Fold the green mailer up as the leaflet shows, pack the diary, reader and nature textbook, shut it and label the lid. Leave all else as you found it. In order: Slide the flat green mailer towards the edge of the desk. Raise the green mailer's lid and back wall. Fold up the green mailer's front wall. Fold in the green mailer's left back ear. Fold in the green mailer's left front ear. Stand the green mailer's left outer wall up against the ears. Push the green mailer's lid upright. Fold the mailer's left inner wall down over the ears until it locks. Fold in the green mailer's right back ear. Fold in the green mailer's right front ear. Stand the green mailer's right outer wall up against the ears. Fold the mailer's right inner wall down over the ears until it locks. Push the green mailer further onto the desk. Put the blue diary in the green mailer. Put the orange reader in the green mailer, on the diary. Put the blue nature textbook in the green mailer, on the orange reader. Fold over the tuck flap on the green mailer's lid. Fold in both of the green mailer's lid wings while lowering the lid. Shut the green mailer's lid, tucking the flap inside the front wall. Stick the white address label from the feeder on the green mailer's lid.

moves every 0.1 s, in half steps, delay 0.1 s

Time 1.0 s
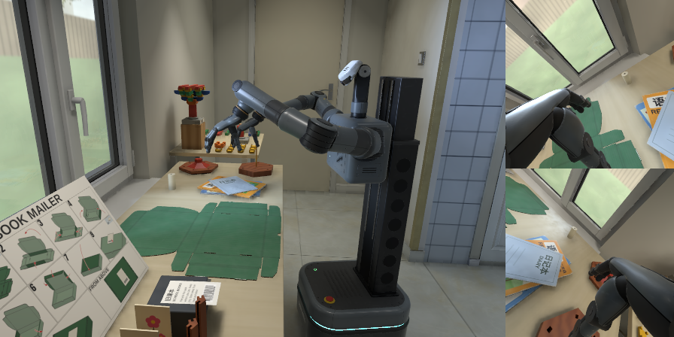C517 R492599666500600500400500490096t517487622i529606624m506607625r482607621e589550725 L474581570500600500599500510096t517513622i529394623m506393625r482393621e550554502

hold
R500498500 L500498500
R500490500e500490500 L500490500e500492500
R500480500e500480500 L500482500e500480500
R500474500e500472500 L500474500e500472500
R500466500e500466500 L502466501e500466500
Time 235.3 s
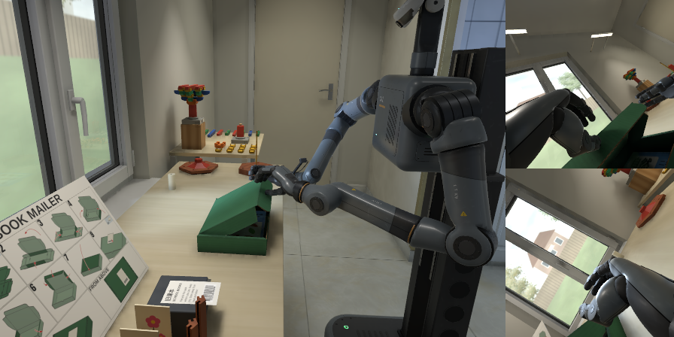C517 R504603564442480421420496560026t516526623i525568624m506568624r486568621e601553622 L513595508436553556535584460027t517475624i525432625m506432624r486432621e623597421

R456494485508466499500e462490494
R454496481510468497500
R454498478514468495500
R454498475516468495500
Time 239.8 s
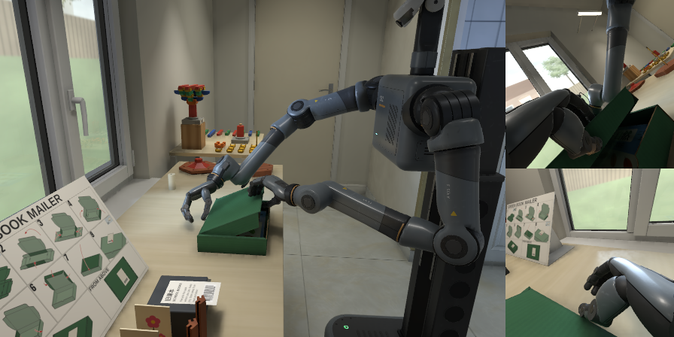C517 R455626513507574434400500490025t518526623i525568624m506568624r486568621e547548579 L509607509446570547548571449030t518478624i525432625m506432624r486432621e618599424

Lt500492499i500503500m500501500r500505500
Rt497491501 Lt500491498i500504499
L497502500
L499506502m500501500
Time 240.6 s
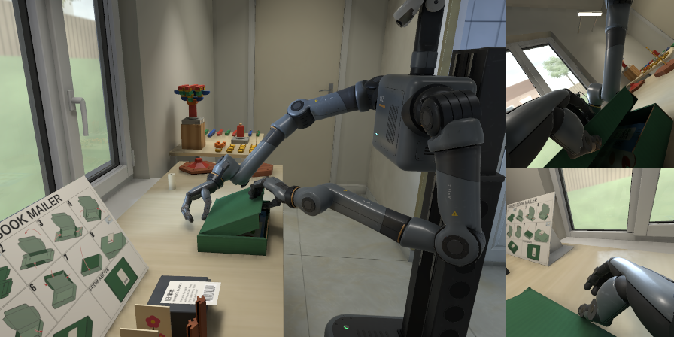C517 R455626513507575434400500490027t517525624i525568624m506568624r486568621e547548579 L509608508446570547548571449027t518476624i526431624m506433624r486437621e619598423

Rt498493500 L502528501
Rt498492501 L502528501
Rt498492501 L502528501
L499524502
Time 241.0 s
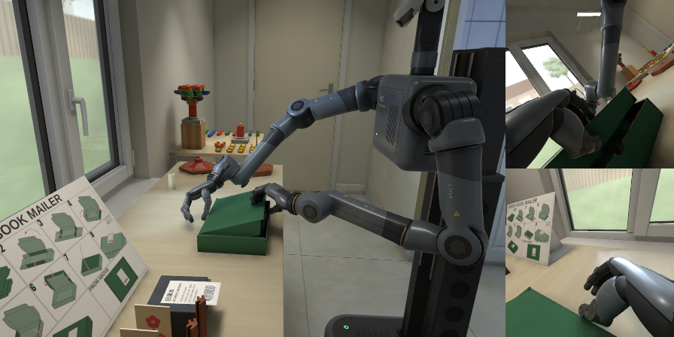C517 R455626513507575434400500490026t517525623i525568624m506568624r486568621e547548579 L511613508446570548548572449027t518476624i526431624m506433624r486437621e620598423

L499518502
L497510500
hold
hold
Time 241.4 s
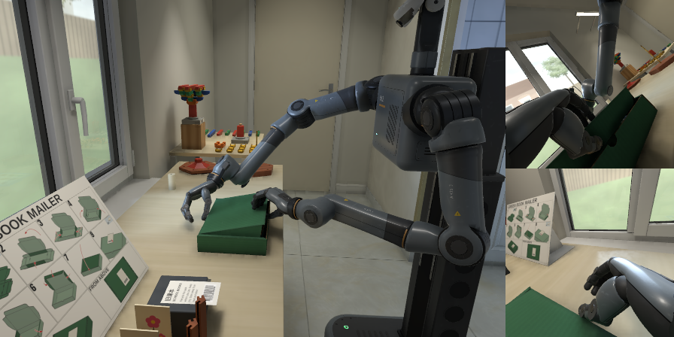C517 R455626513507575434400500490026t517525624i525568624m506568624r486568621e547548579 L511617508446570548547572449028t518477624i526431624m506433624r486437621e620598423

hold
Rt498493500
Le489500492
Le482498484
Le482496484
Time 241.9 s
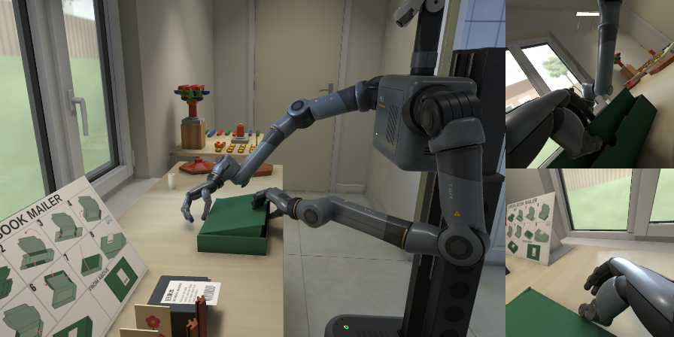C517 R455626513507574434400500490026t517526623i525568624m506568624r486568621e547548579 L511617508446570548548572449028t518477624i526431624m506433624r486437621e620598422

Le484498488
R506508499500500500500
Le486498492
R504508498
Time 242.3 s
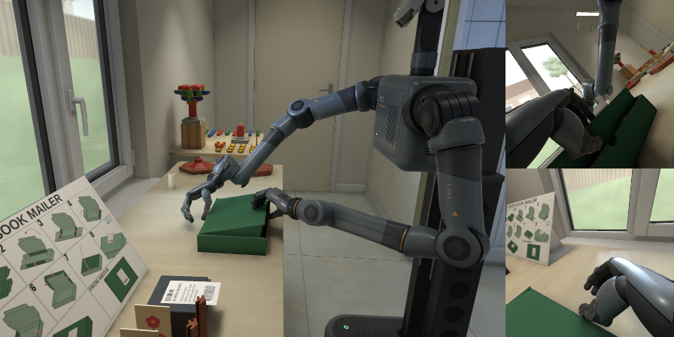C517 R455626513507575434400500490025t517526623i525568624m506568624r486568621e547548579 L511617508446570548548572449028t518477624i525431624m506433624r486437621e617597419

Le488498496
Rt498492501 L495502504
hold
L498502503500498500500e496502502
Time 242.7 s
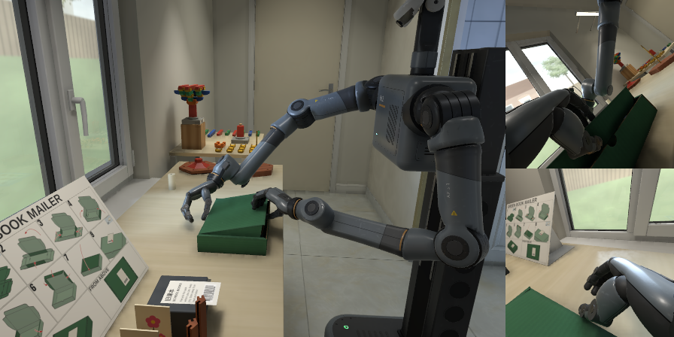C517 R455626513507575434400500490026t517525624i525568624m506568624r486568621e547548579 L511617508446570548548572449028t518477624i525432624m506433624r486437621e616597418

L504502505498490496500e500502503
L510502510497482490500e506502505
L516498515495476486500e512502511
L521494516494472485500e513504520
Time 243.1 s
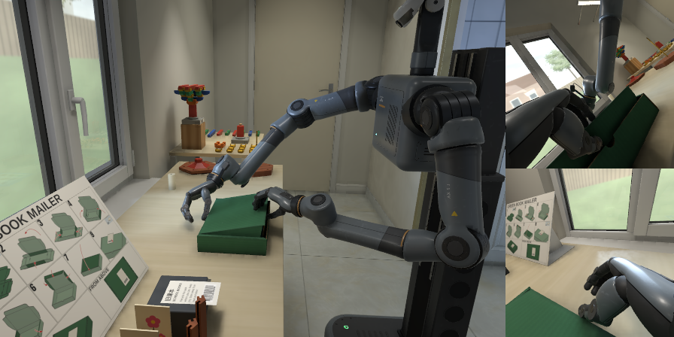C517 R455626513507575434400501490027t517525624i525568624m506568624r486568621e547548579 L513617509445573541556568453028t517477624i525432624m506432625r486437621e616597418

L521496516494472485500
R501506498t498495500 L517500510497478488500t500496500m500501500r500501500
R492500501 L511506506498488493500t500498500i500502500
R487486500t499500499 L505516504t500504501i500499501m500499500r500495500
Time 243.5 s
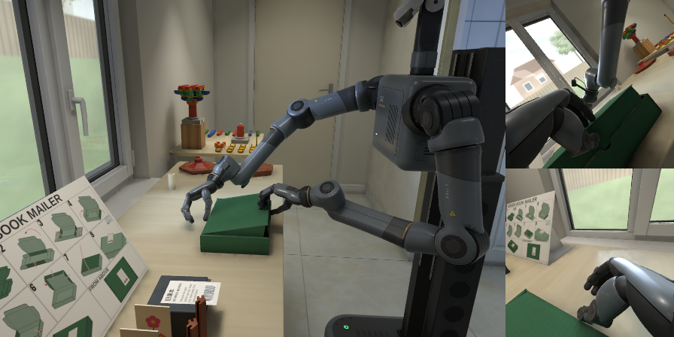C517 R455627513507575434400501490032t516520624i525568624m506568624r486568621e547548579 L516616511446579529570561463021t517470623i525433624m506432625r486437621e620598423

R487458500t500503499 L502524501
R493458502t501506500 L500522500i500498501m500499500
Rt501505500 Li500499500
hold
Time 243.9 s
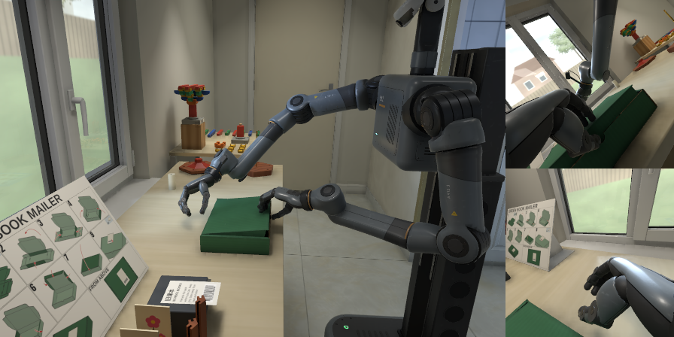C517 R453620514507575434400500490028t516524624i525568624m506568624r486568621e546543580 L517620511446580528570561463026t517474624i525432625m506431625r486432621e622599426

hold
L500500500m500501500
L500500500
hold
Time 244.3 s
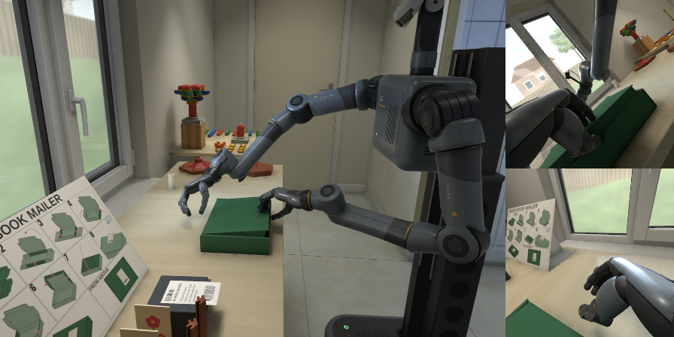C517 R453620514507575434400500490026t516525624i525568624m506568624r486568621e546543580 L517620511446580528570560463026t517474624i525431625m506431625r486432621e622599426

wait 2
R500472500 L500516500
R500448500502502501500 L500532500501498498500i500501500m500501500
R497458500 L501534498
R500488500 L500528497
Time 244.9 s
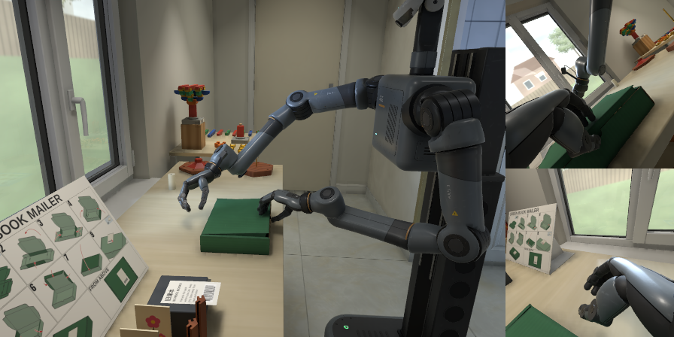C517 R453615514506575434400500491026t516525624i525568624m506568624r486568621e546539582 L517623511446580528571560463026t517474624i525431625m506432624r486432621e624599428

L498524499
L498518499
Lm500502500
L498514499
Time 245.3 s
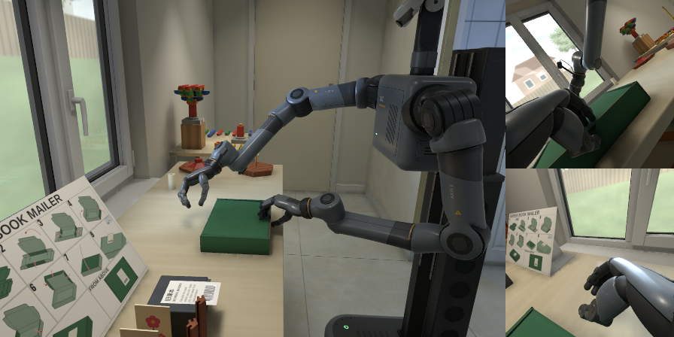C517 R453613514506575434400500491026t516525624i525568624m506568624r486568621e546538583 L517626511446579528570561464026t517474624i525432625m506430624r486432621e627599431

Lm500504500
hold
Lm500504500
Lm500505500
R497502500
hold
R497502500 Lm500506500
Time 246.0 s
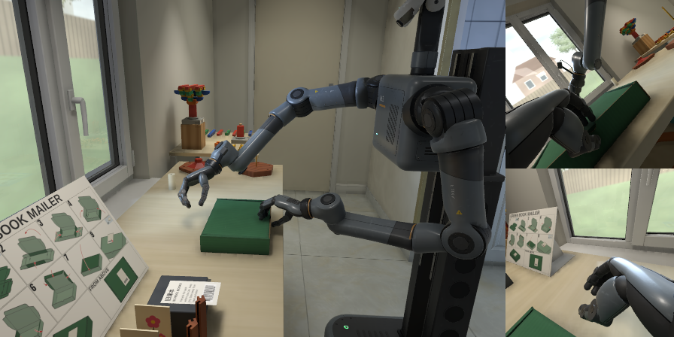C517 R453613514506575434400500491026t516525624i525568624m506568624r486568621e546538582 L517626511445579528570561464027t517474624i525432625m506430624r486432621e627599432

R497502500
Lm500506500
R497502500 L498514499498500496500
R502502514 L498506499m500506500
R509500537 L497494500m500507499
R516498565 L496476499
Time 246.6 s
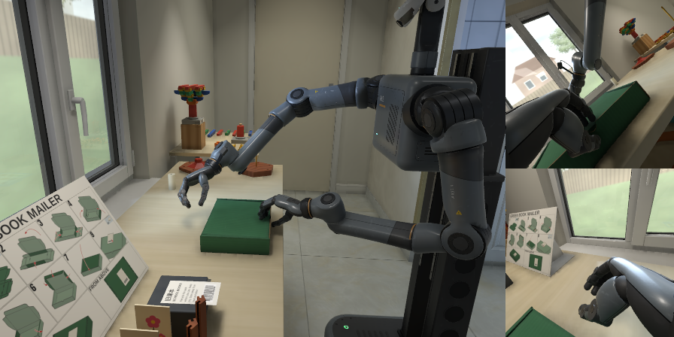C517 R453613516506575434400500491026t516525624i525568624m506568624r486568621e547537585 L517625511446579528571561464026t517474624i525432625m506432626r486432621e626599430

R525496587 L500454500
R532496600 L500444487502502501500m500497500
R532496600 L494450465502506507500m500495501
R531498601 L487458440503512510500
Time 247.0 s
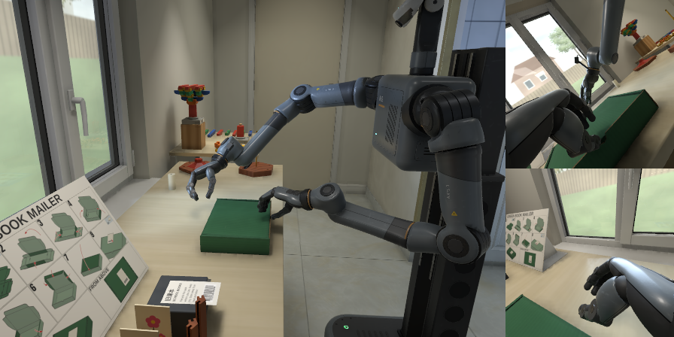C517 R459613535505575434400500492026t516525624i525568624m506568624r486568621e555534598 L516616509446579529570561463024t517474624i525432625m506436624r486432621e621597422

R531498601 L483462417504516511500
R530496600 L481468406506518512500m500499500
R530496600 L480476400508516513500
R527498593 L480482400508512513500
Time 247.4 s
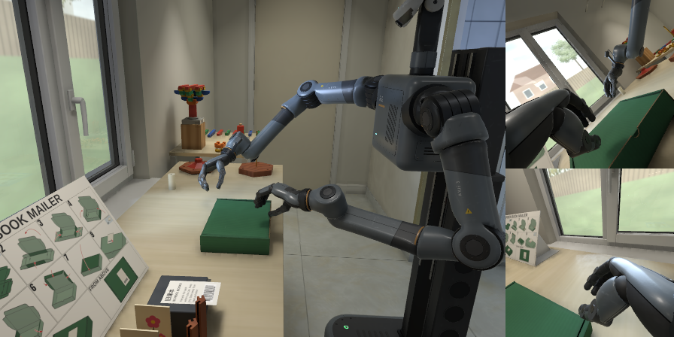C517 R465612555506575434400500492026t516525624i525568624m506568624r486568621e561531605 L513609493444574537561567458025t517474624i525432625m506432625r486432621e621591407

R522498574 L480488400506508512500
R514498548 L479492399507504510500
R507500518 L480494400507500510500
R500500503 L480500400507494510500e527506521
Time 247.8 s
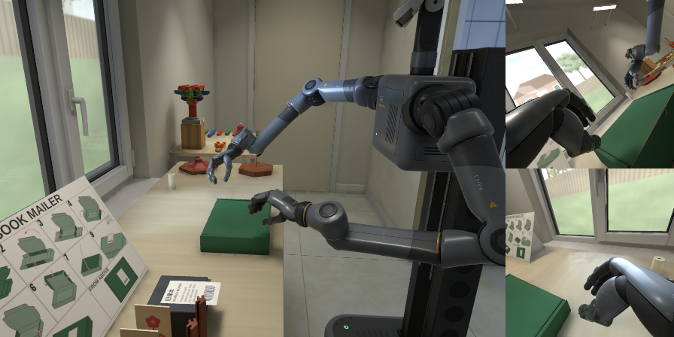C517 R470611572506575434400500491026t516525624i525568624m506568624r486568621e566530610 L508605468440566545551575458026t517474624i525432625m506432625r486432621e628585401

L479504402507490510500e524514531
L481506403509484512500e519516532
L482510404509478512500e518518536
L482514404507474510500e513522545
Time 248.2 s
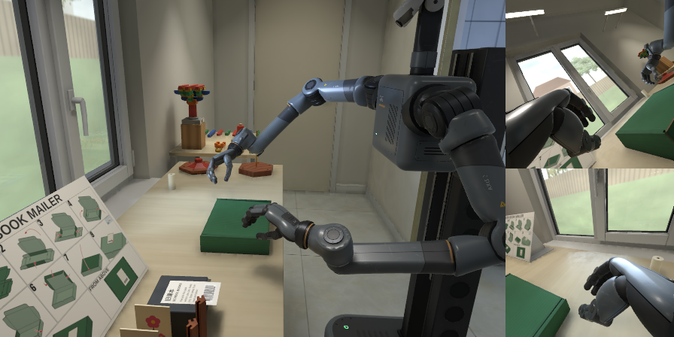C517 R470612572506575434400500491026t516525624i525568624m506568624r486568621e566530610 L504605446430557543547582468026t517474624i525432625m506432625r486432621e633589408

L483516407504472511500
L483520410504468511500
L482524414504466511500
L483528417504464511500
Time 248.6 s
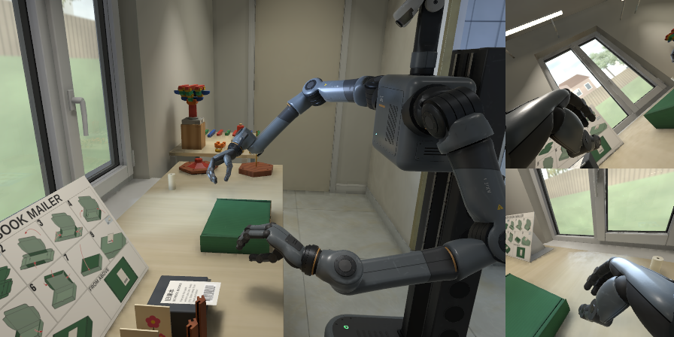C517 R470611572506575434400500491026t516525624i525568624m506568624r486568621e566530610 L500608428419550531546587480026t517474624i525432625m506432625r486432621e634593416

L482532421504464511500
L486532432504468508500
L488526446502474507500
L493516467502482504500
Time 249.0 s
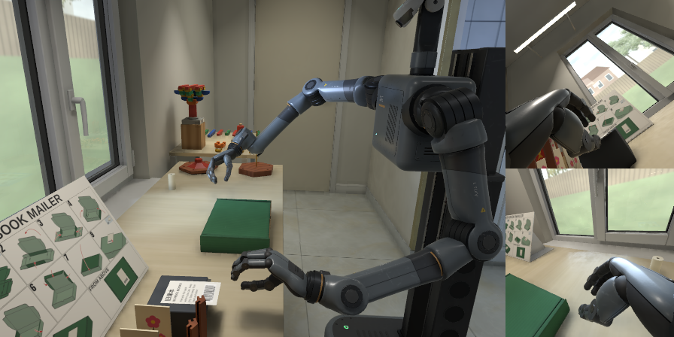C517 R470612572506575434400500491026t516525624i525568624m506568624r486568621e566530610 L496614409410543511542590494026t517474624i525432625m506432625r486432621e628598429

L495506486
L500502497
hold
hold
hold
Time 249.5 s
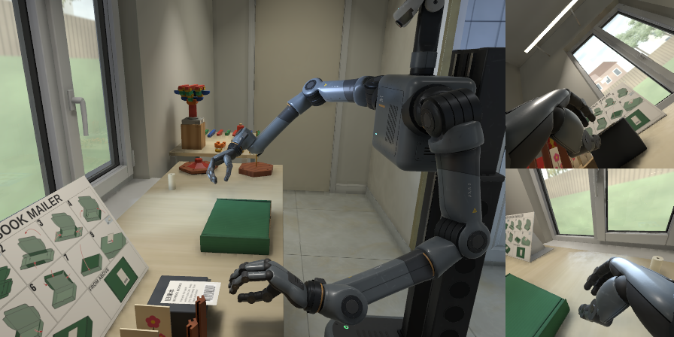C517 R470612572506575434400500491026t516525624i525568624m506568624r486568621e566530610 L495617405409541504541591498026t517474624i525432625m506432625r486432621e626599433

hold
R503498500
hold
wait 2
L491504498
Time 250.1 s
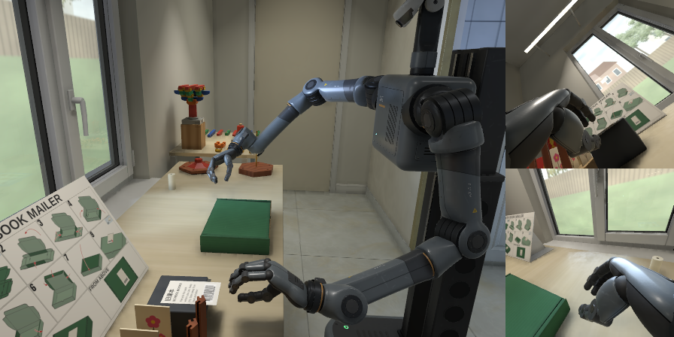C517 R470611572506575434400500491026t516525624i525568624m506568624r486568621e566530610 L495617405409541504541591498026t517474624i525432625m506432625r486432621e626599433

L482508501
L472512501
L463514502
L462508501
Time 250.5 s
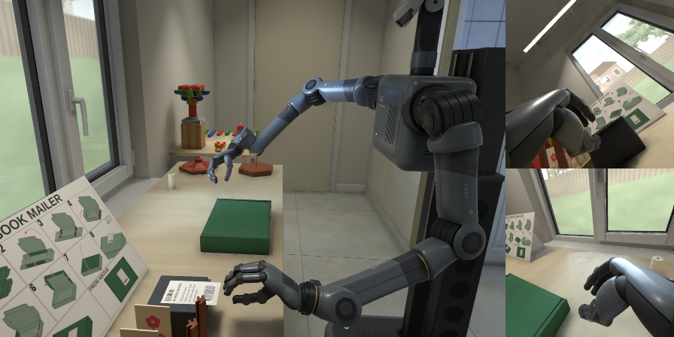C517 R470611572506575434400500491026t516525624i525568624m506568624r486568621e566530610 L491618405409541504541591498026t517474624i525432625m506432625r486432621e622600433

L466504502
L474500501
L480500500
hold
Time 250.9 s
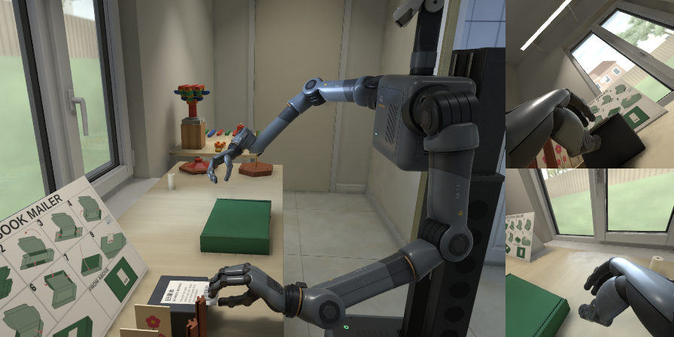C517 R470611572506575434400500491026t516525624i525568624m506568624r486568621e566530610 L483619405409541504541591498026t517474624i525432625m506432625r486432621e614601432

L497500500
hold
hold
Lt500495500i499506500m500506500r500505500
hold
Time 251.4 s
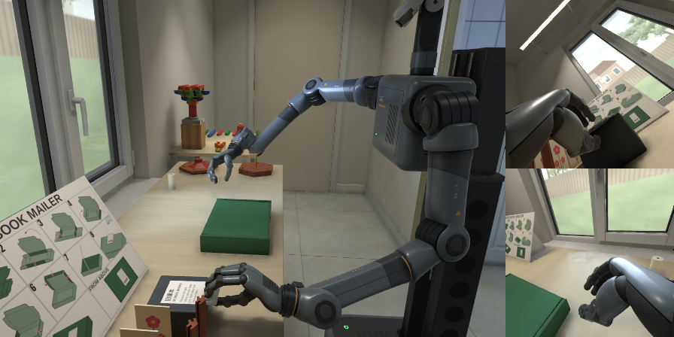C517 R470611572506575434400500491026t516525624i525568624m506568624r486568621e566530610 L482619405409541504541591498024t517473624i525433625m506433625r486433621e613601432

Lt500495500i499506500m500506500
Lt500495500i499506500m500506500r500505500
Lt500496500i499506500m500506500r500505500
Lt500495500i499506500m500506500
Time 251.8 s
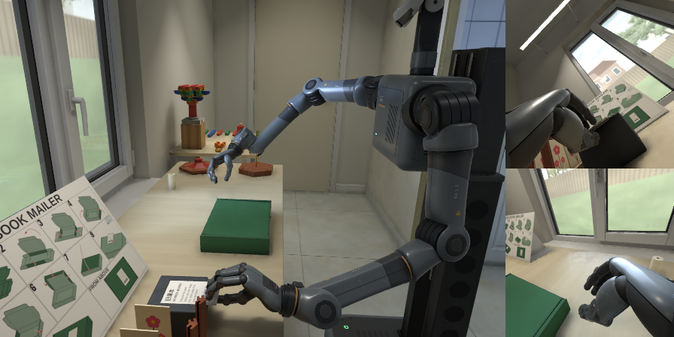C517 R470611572506575434400500491026t516525624i525568624m506568624r486568621e566530610 L482619405409541504541591498011t517468624i525440625m506440625r486438621e613601432

Lt500495500i499507500m500506500r500505500
Lt500495500i500503500m500501500r500505500
Lt500495500i500501499m500500499r500505500
Lt500498500i500501499m500502499r500505500
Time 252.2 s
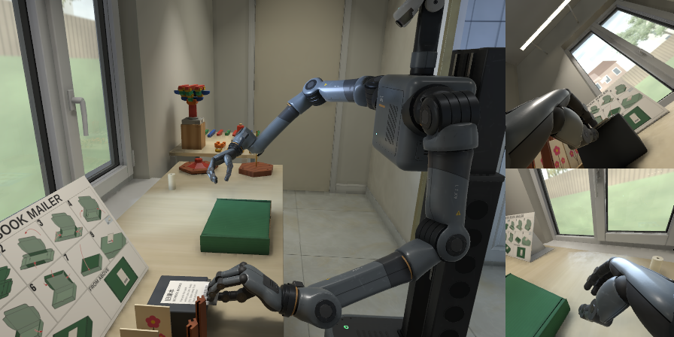C517 R470611572506575434400500491026t516525624i525568624m506568624r486568621e566530610 L482619405409541504541591498002t517463624i524445626m506444626r487444621e613601432

Lt500496498i499507498m500504498r501508500
Lt500493497i499510497m500506498r500501499
Lt501490496i499511497r500502499
Li499509497r500503499
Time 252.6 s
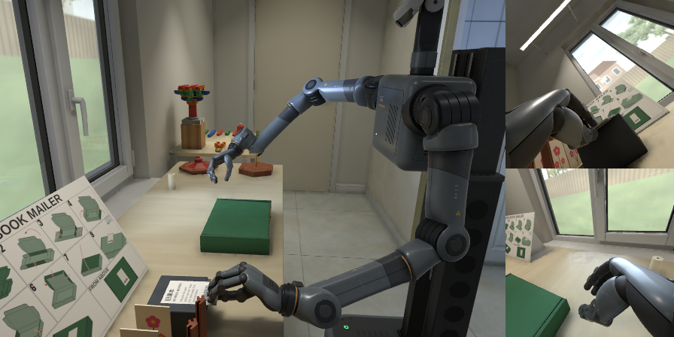C517 R470611572506575434400500491026t516525624i525568624m506568624r486568621e566530610 L482619405409541504541591498000t517462623i524446625m506446624r487448621e613601432

Lr500501500
Lr500502499
Lm500503499r500502499
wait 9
L503494500502500501500
L506484499500500503500
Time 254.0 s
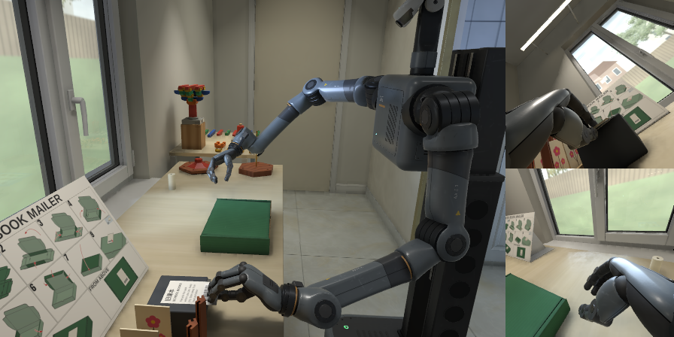C517 R470611572506575434400500491026t516525624i525568624m506568624r486568621e566530610 L482618405408540504540592498000t517461623i524447625m506446625r487448621e613601432

L513470500500500507500
L521454498502500511500
L537440498501500518500
L546434499500500523500
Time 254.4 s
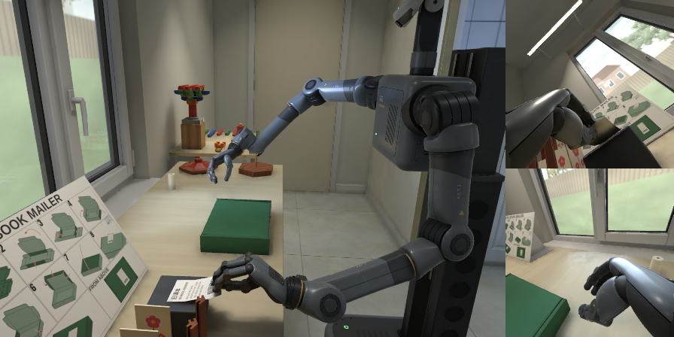C517 R470611572506575434400500491026t516525624i525568624m506568624r486568621e566530610 L485610405406534504534594499000t517460623i524448625m506447625r487450621e616601432

L546436509500502520500
L538446523502506511500e544492498
L521466548504512495500e547486471
L504486571504518478500
